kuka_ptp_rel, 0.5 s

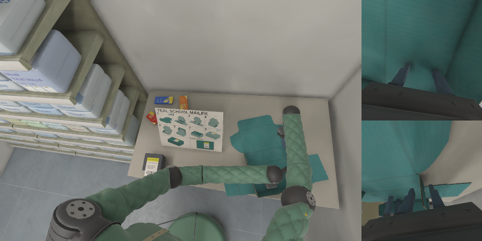R joints 52 12 -59 36 45 -109 -21, 853 -253 47, -53 -30 -79, 62 -77 -12, 36. L joints 30 0 -64 78 22 -93 10, 621 -219 17, 4 4 -100, -78 -62 -6, 58. Torso joints 938. Base. Camera 324 -118 1325, 27 36 -89, 50 -84 -19

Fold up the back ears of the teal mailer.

R: PTP_REL {A1 -0.05, A2 0.06, A3 0.03, A4 0.26, A5 0.02, A6 -0.14, A7 0.15}
R: GRIP(0.0)
L: PTP_REL {A1 -0.04, A2 0.03, A3 -0.03, A4 0.07, A5 -0.03, A6 -0.01, A7 0.04}
L: GRIP(59.0)
